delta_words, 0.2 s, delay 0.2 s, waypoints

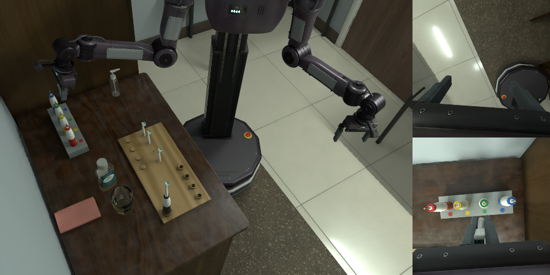R -475 1069 957, -23 96 -15, -53 1 85, 11. L 661 1149 870, 0 100 0, -100 0 -4, 110. Base. Camera 1256, 6 80 59, 100 -7 0

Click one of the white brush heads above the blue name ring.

R left 44 up 9 away 31 tipaway 0 close 11 L right 0 B500500500
